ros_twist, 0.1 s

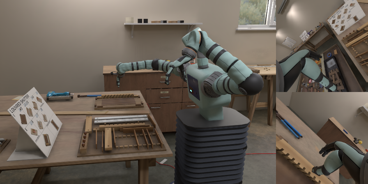R 554 -629 930, 8 -1 -100, -1 -100 1, 43, tips 12 11 104, 20 67 105, 5 67 105. L 342 373 1200, 0 0 -100, -94 -34 1, 81, tips 13 10 103, 18 -89 104, 3 -90 105. Base. Camera 644 1355 1441, -13 -95 -28, -99 13 0

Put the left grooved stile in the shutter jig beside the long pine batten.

right_twist: {linear: {x: 0.002, y: -0.017, z: -0.013}, angular: {x: 0.02, y: 0.00, z: 0.00}}
right_gripper: {position: 0.043}
right_thumb: {thumb_x: 0.000, thumb_y: 0.000, thumb_z: 0.000}
right_index: {index_x: 0.000, index_y: 0.000, index_z: 0.000}
right_middle: {middle_x: 0.000, middle_y: 0.000, middle_z: 0.000}
left_twist: {linear: {x: 0.003, y: -0.021, z: 0.006}, angular: {x: 0.00, y: 0.00, z: 0.00}}
left_gripper: {position: 0.081}
left_thumb: {thumb_x: 0.000, thumb_y: 0.000, thumb_z: 0.000}
left_index: {index_x: 0.000, index_y: 0.000, index_z: 0.000}
left_middle: {middle_x: 0.000, middle_y: 0.000, middle_z: 0.000}
cmd_vel: {linear: {x: -0.012, y: 0.061}, angular: {z: 0.04}}
